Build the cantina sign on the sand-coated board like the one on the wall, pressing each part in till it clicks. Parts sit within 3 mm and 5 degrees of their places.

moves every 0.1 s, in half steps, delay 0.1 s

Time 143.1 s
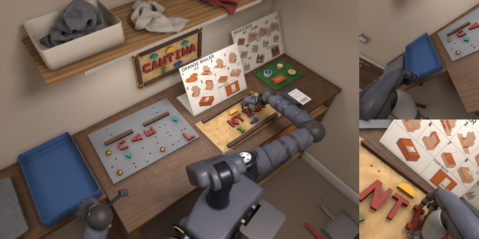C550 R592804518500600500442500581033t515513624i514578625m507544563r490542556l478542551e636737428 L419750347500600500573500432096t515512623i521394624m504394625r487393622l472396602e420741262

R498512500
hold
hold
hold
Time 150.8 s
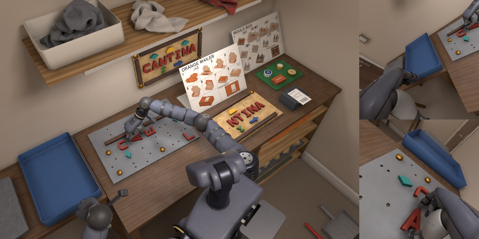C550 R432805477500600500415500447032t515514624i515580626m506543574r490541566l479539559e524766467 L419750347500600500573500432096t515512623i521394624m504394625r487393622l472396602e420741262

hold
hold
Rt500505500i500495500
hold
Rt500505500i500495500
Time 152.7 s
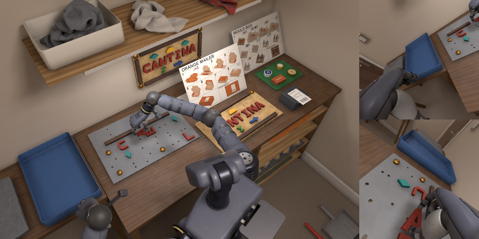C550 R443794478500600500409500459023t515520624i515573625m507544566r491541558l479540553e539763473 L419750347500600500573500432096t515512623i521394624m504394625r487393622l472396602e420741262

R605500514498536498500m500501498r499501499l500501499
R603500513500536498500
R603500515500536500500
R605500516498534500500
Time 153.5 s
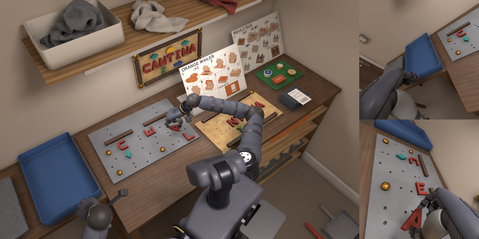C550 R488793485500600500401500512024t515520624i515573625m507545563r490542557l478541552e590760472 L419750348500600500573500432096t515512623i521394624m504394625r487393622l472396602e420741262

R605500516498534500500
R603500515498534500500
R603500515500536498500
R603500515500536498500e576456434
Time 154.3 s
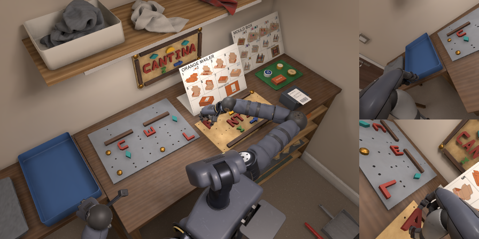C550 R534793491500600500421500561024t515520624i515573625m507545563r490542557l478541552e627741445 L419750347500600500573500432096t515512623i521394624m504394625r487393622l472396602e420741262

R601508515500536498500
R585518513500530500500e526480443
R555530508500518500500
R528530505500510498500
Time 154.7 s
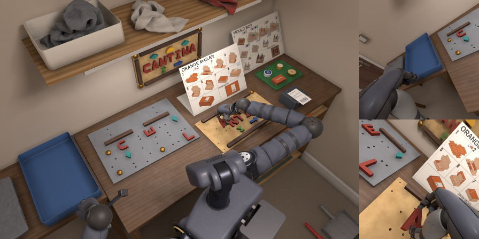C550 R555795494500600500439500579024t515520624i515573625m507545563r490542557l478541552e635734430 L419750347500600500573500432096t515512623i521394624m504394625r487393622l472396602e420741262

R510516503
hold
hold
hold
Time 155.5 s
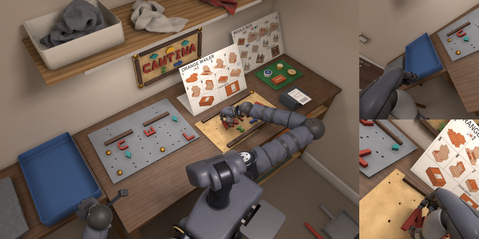C550 R558801495500600500441500581024t515520624i515573625m507545563r490542557l478541552e635733429 L419750347500600500573500432096t515512623i521394624m504394625r487393622l472396602e420741262

R502512504
R500510502t500516497r500501499l500500499
R500512502
R500512500
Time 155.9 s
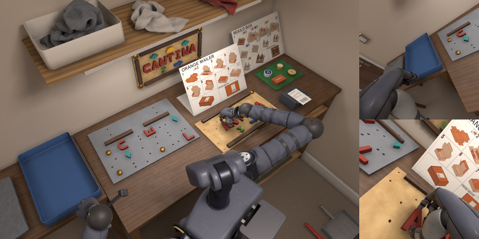C550 R558804496500600500440500580024t515520624i515573625m507545563r490542556l478542551e634734430 L419750347500600500573500432096t515512623i521394624m504394625r487393622l472396602e420741262

R500508500
hold
hold
R500500500t500508499i501492499
Rt500499500i500499500
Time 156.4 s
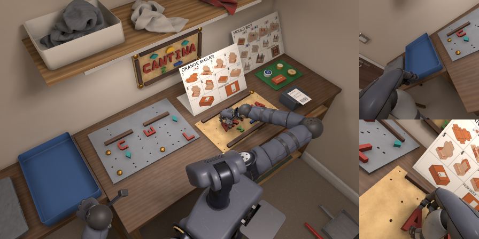C550 R558805496500600500440500580025t514519624i515573625m507545563r490543556l478541551e634734431 L419750347500600500573500432096t515512623i521394624m504394625r487393622l472396602e420741262

R500498500t500499500i500501500
R500496500t500498500i500503500
R500488500t500497500i500504500
R500482500t500496500
R498480502t500497500m500500501r500500501l500500501
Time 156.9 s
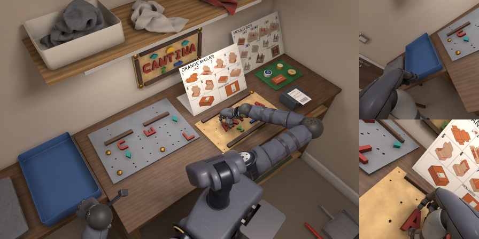C550 R558804496500600500440500580030t514516624i515577625m507545563r490543556l478541551e634734431 L419750348500600500573500432096t515512623i521394624m504394625r487393622l472396602e420741262

R495482506i500501500m500499505r500498504l500499503
R491490511t501500500i500501500m500500506r500499504l501497504
R488500517m500500506r500498506l501499504
R491508513m500500506r500499505
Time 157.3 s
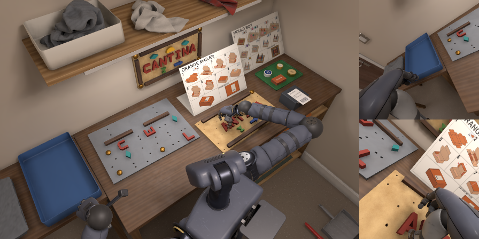C550 R556801497500600500440500580032t514514624i515579625m507544568r490541559l478539554e634734431 L419750347500600500573500432096t515512623i521394624m504394625r487393622l472396602e420741262

R495514506m500499505r500500504l500500502
R500520500r500500502l500500502
R500524500r500500502
R500534500l501500502
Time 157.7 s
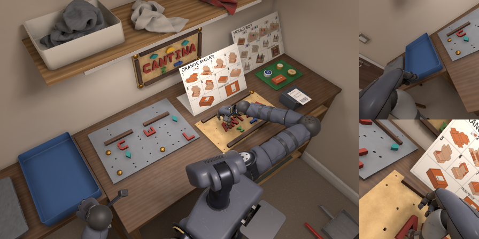C550 R555803499500600500440500580033t514513624i515579625m507543574r490541564l478540557e633735434 L419750347500600500573500432096t515512623i521394624m504394625r487393622l472396602e420741262

R502542500t501502500
R504544500r500500501
Rt503503501l500500501
Rt504502502
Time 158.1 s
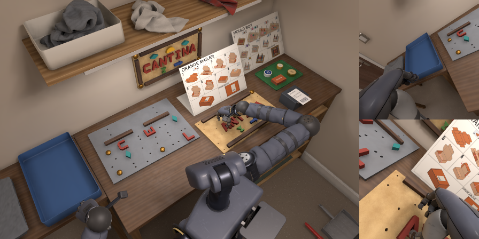C550 R555803498501600499440502580032t512513623i515579625m507543574r490540566l479539558e632735435 L419750346500600500573500432096t515512623i521394624m504394625r487393622l472396602e420741262

Rt505503502
R506538503t504505502i500496500m500500501
R506528503i500495500
R506514503t503504501i500495500
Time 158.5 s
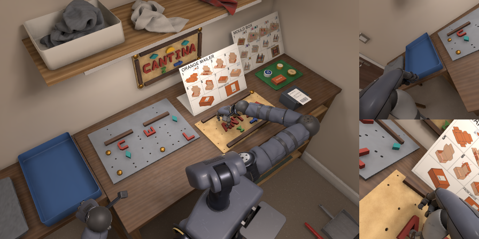C550 R555803498501600498440503580031t512514624i515577625m507543574r490540566l478539559e632735435 L419750346500600500573500432096t515512623i521394624m504394625r487393622l472396602e420741262

R506498505t503504500i500496500e510502485
R502482502506500505500t502505500
R488462497506498505500t501505500
R471454491504496502500t500501500
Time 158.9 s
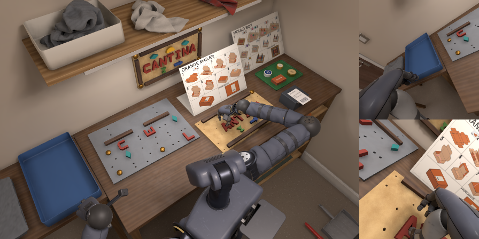C550 R555801499500600499440501580024t515519624i515572625m507543574r490540566l478539559e633736434 L419750348500600500573500432096t515512623i521394624m504394625r487393622l472396602e420741262

R439464483502490500500t501504499i501494499m500500499r500500499
R410478476500484500500t500502500i500499500m500501500r500499500
R394492472500482500500t500505499i500495499m500501499r500500499
R391498470500480500500t500500501i500502500m500500501r500500501
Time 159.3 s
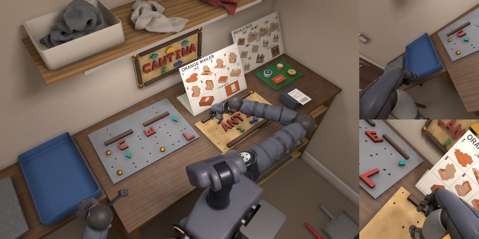C550 R540794495500600500433500574020t515522624i515570625m507543574r490540566l478539559e630738440 L419749347500600500573500432096t515512623i521394624m504394625r487393622l472396602e420741262

R393500468500480500500i500502500
R393500468500482500500
R393502470500482502500
R393500470500480502500
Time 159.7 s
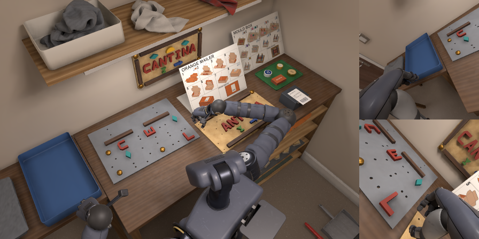C550 R517794488500600500423500564020t515522625i515571625m507543575r490540566l478539559e617747456 L419750347500600500573500432096t515512623i521394624m504394625r487393622l472396602e420741262

R393500470500480500500e407542560
R393500470500482500500
R393500470502482500500
R393502468500482500500
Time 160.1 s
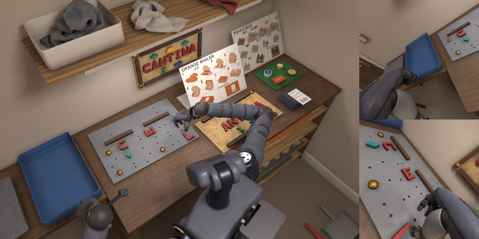C550 R493794482500600500415500553020t515522625i515571625m507543575r490540566l478539559e597757469 L419750347500600500573500432096t515512623i521394624m504394625r487393622l472396602e420741262

R393500470500480500500
R393500470500480502500
R393500470500482502500
R395500470500482502500
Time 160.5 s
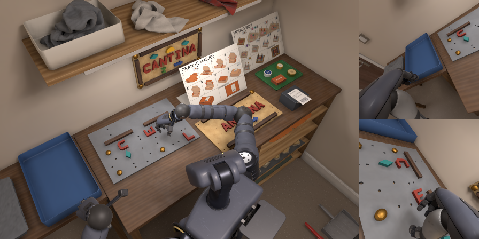C550 R470794475500600499408500539020t515522625i515571625m507543575r490540566l478539559e573763476 L419750348500600500573500432096t515512623i521394624m504394625r487393622l472396602e420741262

R395500470502480500500e398500499
R395500468502482500500e394500490
R393498468500482502500e399498485
R393500470500482502500e398500477
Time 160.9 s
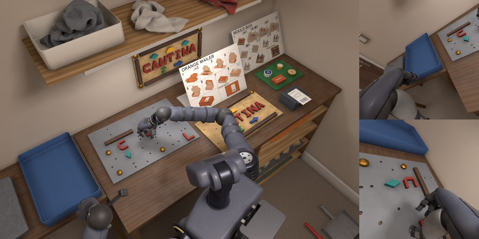C550 R447794469501600500404501526020t515522625i515571625m507543575r490540566l478539559e550765475 L419750348500600500573500432096t515512623i521394624m504394625r487393622l472396602e420741262

R393500470502482502500e401494471
R393500470500480502500e401492463
R395498470500480502500
R395500470500482502500
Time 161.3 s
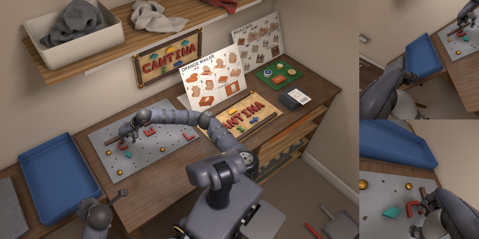C550 R423794462501600499401501512020t515522625i515571625m507543575r490540567l478539559e528763469 L419750347500600500573500432096t515512623i521394624m504394625r487393622l472396602e420741262

R393504470502482502500
R398510473502482502500
R424522480500486502500
R455534489500492502500
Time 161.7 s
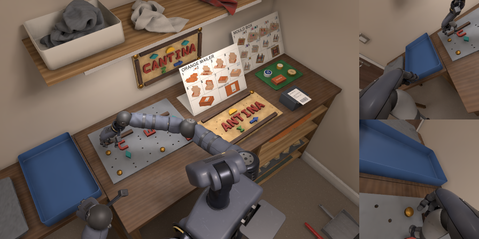C550 R401795456501600500400500498020t515522625i515571625m507543575r490540567l478539559e506760455 L419750347500600500573500432096t515512623i521394624m504394625r487393622l472396602e420741262

R482526498
hold
hold
hold
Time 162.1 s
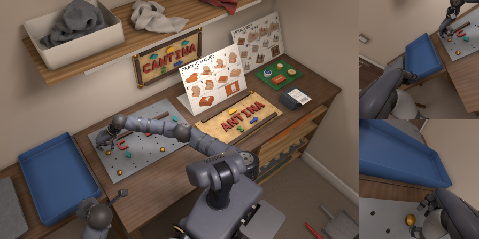C550 R398800455500600500400500496020t515522625i515571625m507543575r490540567l478539559e500761449 L419750348500600500573500432096t515512623i521394624m504394625r487393622l472396602e420741262

R498508500
R500518500
R500526500
R500526502
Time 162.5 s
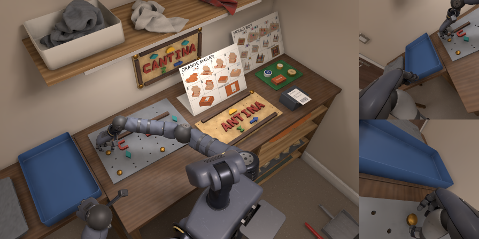C550 R397802455500600500400500496020t515522625i515571625m507543575r490540567l478539559e500762449 L419750347500600500573500432096t515512623i521394624m504394625r487393622l472396602e420741262

R500520500
R500514500
hold
hold
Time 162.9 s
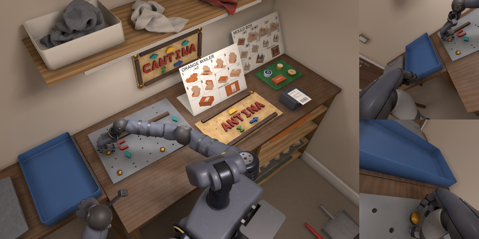C550 R397806455500600500400500496021t515522625i515571625m507543575r490540567l478539559e500764448 L419750347500600500573500432096t515512623i521394624m504394625r487393622l472396602e420741262

Rt500506499i500497500
Rt500507499i500496500
Rt500502499
Rt500498500i500496500
Ri500496500
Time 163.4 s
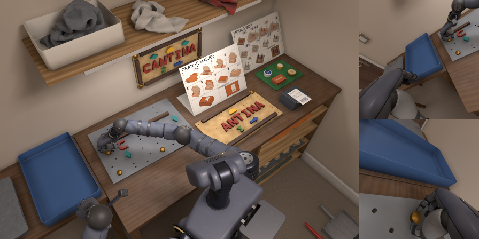C550 R397806455500600500400500496014t515526624i515568625m507543575r490540567l478539559e500764448 L419750347500600500573500432096t515512623i521394624m504394625r487393622l472396602e420741262

Ri500496500
Ri500496500
Ri500496500
Ri500495500
Rt500504499i500497499m500500499r500500499
Rt501509499i501494498m500500497r500500497l500500498
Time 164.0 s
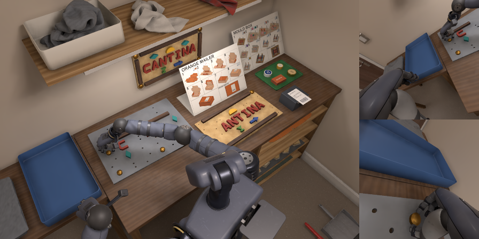C550 R397806455500600500400500496015t515523624i515563626m507543575r490540566l478539559e500764448 L419750347500600500573500432096t515512623i521394624m504394625r487393622l472396602e420741262

Rt501513497i502490496l501500497
Rm500500497r500500497
R502492500i502489497m500500497r500500497l501501498
R502480500m500500497r500500497l501500498
R506464503i501489497m500500497r500500497l500500498
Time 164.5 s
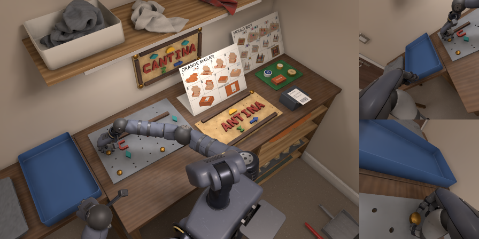C550 R397806455500600500400500496012t515526624i516563625m507543571r490540563l479540556e500764448 L419750347500600500573500432096t515512623i521394624m504394625r487393622l472396602e420741262

R516452504500502500500m500500497r500500497l500500498
R545450511500506500500e545486549
R578458523500510500500m500500497r500501497l500501498e576494573
R599476529500512500500
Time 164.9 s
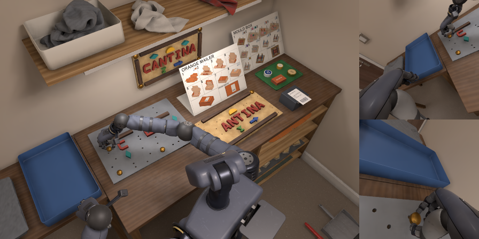C550 R402797456500600500400500498012t515526624i515563625m507544567r490540559l479540554e504761454 L419750347500600500573500432096t515512623i521394624m504394625r487393622l472396602e420741262

R605492530498512498500m500500497l500501498
R606500528498512498500
R606502528500512498500t500511498m500501498r499501499l500501499
R608502528500512498500
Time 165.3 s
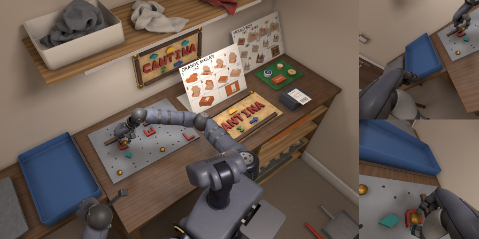C550 R423793462499600500400499507012t515526624i515563625m507544564r490541557l478541552e525763468 L419750348500600500573500432096t515512623i521394624m504394625r487393622l472396602e420741262

R607500530498512500500
R607500530498512500500r500502499
R605502530498512498500e604494520
R605502530498512498500
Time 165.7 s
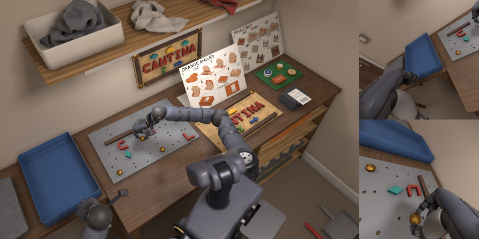C550 R446793468499600500401499516013t515526624i515563625m507545563r490542556l478542551e547766475 L419750348500600500573500432096t515512623i521394624m504394625r487393622l472396602e420741262

R605500530498512498500
R606500528500512498500
R605500530500512500500
R606500528498512500500
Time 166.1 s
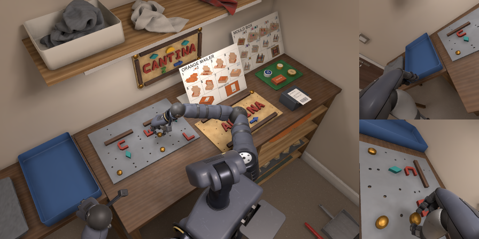C550 R469793474500600500403500525013t515526624i515563625m507545563r490543556l478542551e570764476 L419750348500600500573500432096t515512623i521394624m504394625r487393622l472396602e420741262

R605500530498512498500
R603500529500512498500
R606500528500512500500
R606500528500512500500
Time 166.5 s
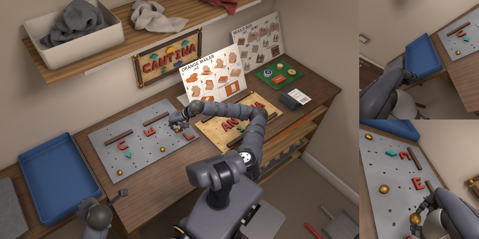C550 R492794481500600500406500534013t515526624i515563625m507545563r490543556l478542551e594759471 L419750348500600500573500432096t515512623i521394624m504394625r487393622l472396602e420741262

R605500530500512498500
R603500529498512498500
R604500528498512500500
R603500529500512500500
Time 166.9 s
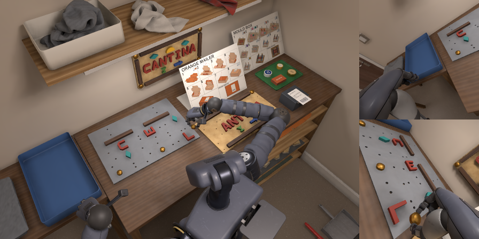C550 R515794487500600500410500543013t515526624i515563625m507545563r490543556l478542551e615749458 L419750347500600500573500432096t515512623i521394624m504394625r487393622l472396602e420741262

R605500530500512500500
R605498530500512500500e552462429
R605500530500512498500e543474434
R604500528498512498500
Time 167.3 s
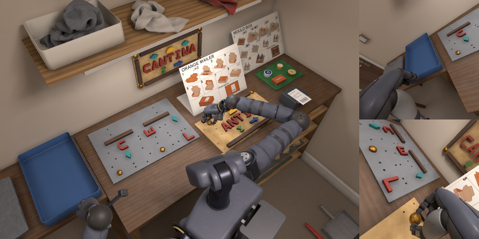C550 R537793493500600500414500551013t515526624i515563625m507545563r490543556l478542551e628739443 L419750347500600500573500432096t515512623i521394624m504394625r487393622l472396602e420741262

R603500529498512500500
R603500529500512500500
R606500528500512498500
R606500528500512498500
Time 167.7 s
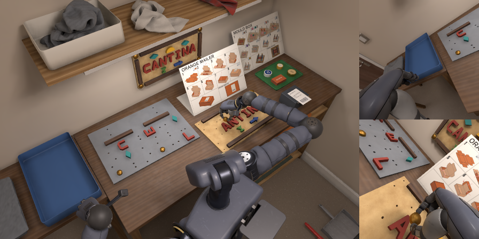C550 R560793499500600499419500558013t515526624i515563625m507545563r490543556l478542551e635735430 L419750347500600500573500432096t515512623i521394624m504394625r487393622l472396602e420741262

R603500529500512500500
R603500529500512500500
R605500530500512498500
R606500528500512498500
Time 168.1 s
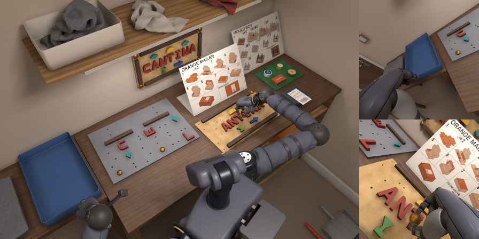C550 R583793505500600500424500565013t515526624i515563625m507545563r490543556l478542551e638735422 L419750347500600500573500432096t515512623i521394624m504394625r487393622l472396602e420741262

R604500528500512500500
R603500529500512500500
R603500529500512498500
R603500529500512498500
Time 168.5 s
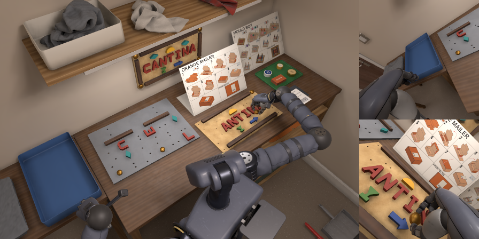C550 R606793511500600500431500572013t515526624i515563625m507545563r490543556l478542551e640738419 L419750347500600500573500432096t515512623i521394624m504394625r487393622l472396602e420741262

R603500529500512500500
R604504528500514500500
R596510525500512498500
R559508517500506498500
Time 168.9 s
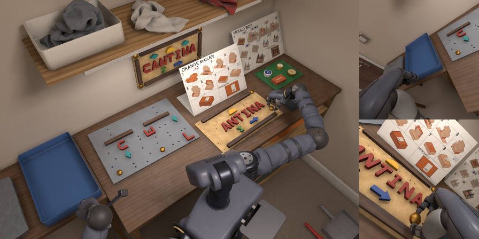C550 R628794517499600499438500578013t515526624i515563625m507545563r490543556l478542551e639741422 L419750347500600500573500432096t515512623i521394624m504394625r487393622l472396602e420741262

R519502506
hold
hold
hold
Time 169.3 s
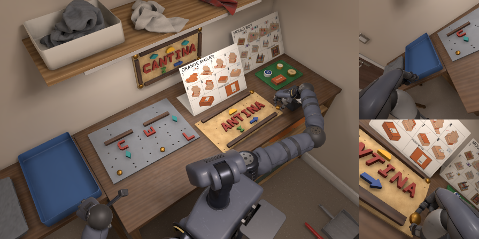C550 R636795519500600499440500580013t515526624i515563625m507545563r490543556l478542551e638743425 L419750348500600500573500432096t515512623i521394624m504394625r487393622l472396602e420741262

hold
R516518504500502500500
R525530507500504500500
R517522506
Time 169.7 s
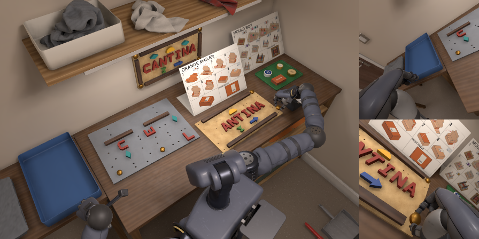C550 R637796520500600499440501580013t515526624i515563625m507545563r490543556l478542551e638744426 L419750347500600500573500432096t515512623i521394624m504394625r487393622l472396602e420741262

R506508503
hold
hold
hold
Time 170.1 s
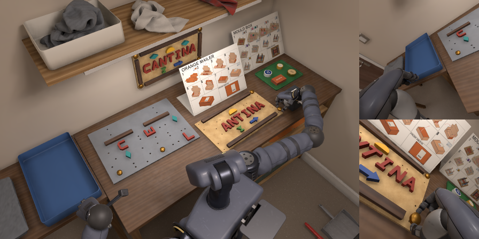C550 R639799520500600499441500581013t515526624i515563625m507545563r490543556l478542551e638745427 L419750348500600500573500432096t515512623i521394624m504394625r487393622l472396602e420741262

hold
R500510500498500500500
R500520498496500500500
R500522500
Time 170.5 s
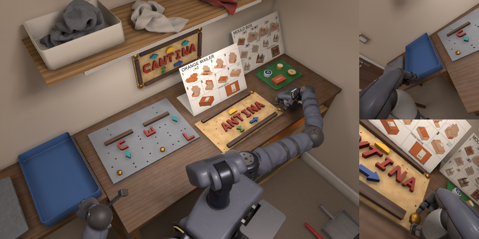C550 R639800520500600499441501581013t515526624i515563625m507545563r490543556l478542551e638745427 L419750347500600500573500432096t515512623i521394624m504394625r487393622l472396602e420741262

R502518502t502511498
R502512504
R502510504
R500510502
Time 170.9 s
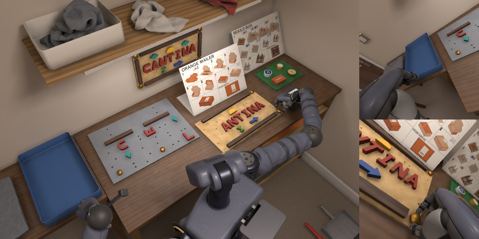C550 R640804521500600498441502581013t515526624i515563625m507545563r490543556l478542551e637747428 L419750348500600500573500432096t515512623i521394624m504394625r487393622l472396602e420741262

R500512500
hold
hold
Rt500509498i501492498
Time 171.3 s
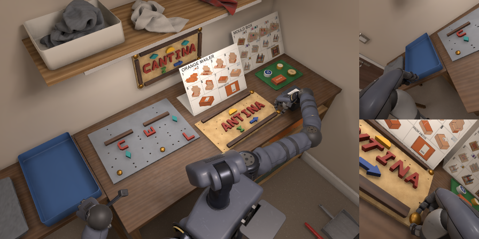C550 R640806521500600498441502581013t516526624i515563625m507545563r490543556l478542551e637747429 L419750347500600500573500432096t515512623i521394624m504394625r487393622l472396602e420741262

R500500500t500503499i500497499
Rt500499500i500501500
R500496500t500498500i500502500
R500484500t500497500i500503500
R500474498t500496500i500503500
R503474494502500502500t500498500i500504500m500500501r500499501l500500501
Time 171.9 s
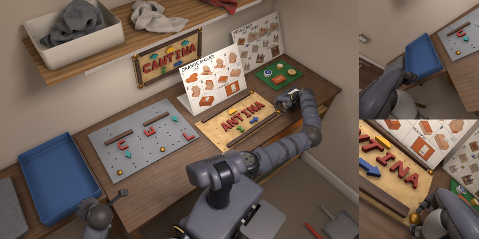C550 R640804521500600498441502581017t516523624i515565625m507545563r490543556l478542551e637747429 L419750348500600500573500432096t515512623i521394624m504394625r487393622l472396602e420741262

R507480489t500501500i500504500m500499505r500498504l501498503
R517492478m499500506r500499503l501497504
R523502470502500500500m499500506r500498506l500499504
R517508478m499500506l500499502
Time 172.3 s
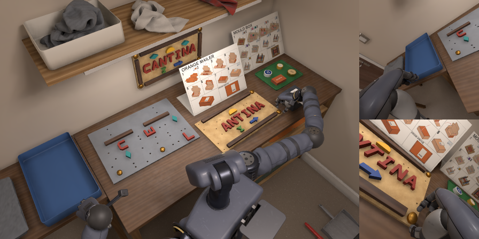C550 R641800518499600498441501581019t516522624i515570625m507544567r490541559l479540554e638746426 L419750348500600500573500432096t515512623i521394624m504394625r487393622l472396602e420741262

R507512491r500500504l500500502
R502520498r500501503
R500526500m500500502r500500502l501500502
R502536498r500500502
